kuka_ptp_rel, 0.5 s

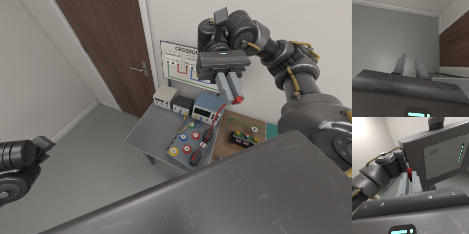R joints 82 48 -61 126 -31 91 81, 239 -196 1443, -96 24 -14, 25 97 0, 10. L joints 38 62 -66 138 60 -115 42, 451 429 1149, 47 38 -79, 62 -79 -1, 26. Torso joints 935. Base. Camera 118 -24 1620, 54 -20 -82, -34 -94 0

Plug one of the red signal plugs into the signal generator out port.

R: PTP_REL {A1 0.13, A2 0.28, A3 -0.20, A4 -0.06, A5 -0.19, A6 0.29, A7 -0.43}
R: GRIP(0.5)
L: PTP_REL {A1 0.33, A2 -0.33, A3 -0.07, A4 -0.06, A5 -0.62, A6 -0.32, A7 0.47}
SET_base({forward 0.0, left 0.0, turn_left 9.51})
